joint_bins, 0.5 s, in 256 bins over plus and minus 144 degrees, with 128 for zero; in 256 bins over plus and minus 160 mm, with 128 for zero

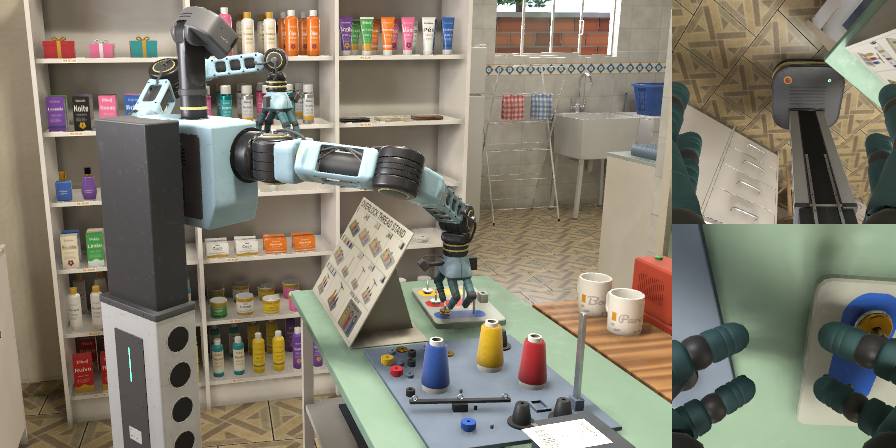R joints 91 80 -119 90 90 -61 -41, 417 -481 66, 1 0 -100, 62 78 0, 35, tips 19 -26 110, 19 26 110, -19 26 110, -19 -25 110. L joints 128 34 -107 89 -59 97 -38, 471 146 418, 0 0 -100, 0 -100 0, 112, tips 19 66 131, 19 -66 131, -19 -66 131, -19 66 131. Torso joints 735. Base. Camera -1008 -1306 672, 75 62 -24, 64 -77 -1

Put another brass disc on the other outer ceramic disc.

124 141 128 131 126 132 134 81 128 128 128 128 128 128 128 128 128 128 128 128 128 128 128 128 128 128 128 255 128 128 128 128 128 128 128 128 128 128 128 128 128 128 128 128
